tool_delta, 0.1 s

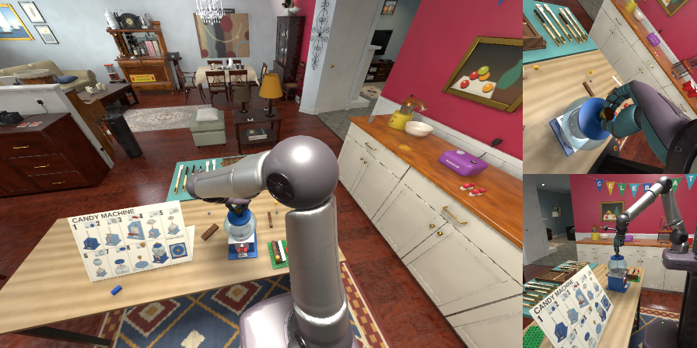R -92 565 433, -1 100 1, 82 1 57, 21, tips 14 28 124, 24 64 125, 6 64 125, -10 43 56, -22 42 51. Base. Camera 853, 0 66 75, 100 0 0

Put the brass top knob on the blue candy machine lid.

R500501502499499528485t502514496i499494498m500494498r500500500l501499501 B500500500
